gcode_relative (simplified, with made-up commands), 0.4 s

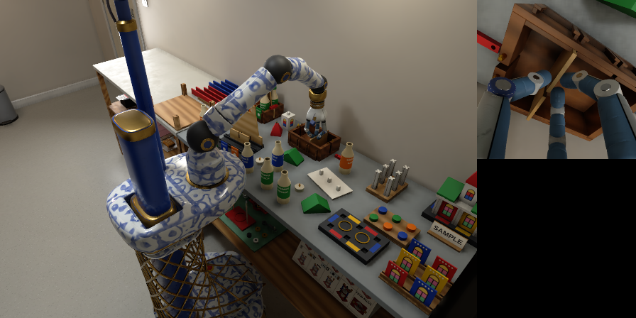R 630 -29 85, 3 -5 -100, -1 100 -5, 12, tips 0 -16 147, 10 8 146, -11 8 145. Base. Camera -421 -855 947, 47 64 -60, 79 -62 -4

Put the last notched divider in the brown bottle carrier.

G91 G1 X-31.7 Y23.7 Z31.7 A1.3 B0.1 C-11.9 S21.1
M100 (thumb) 0.0 -2.7 0.0
M100 (index) 5.9 1.9 1.2
M100 (middle) -5.3 1.7 1.2
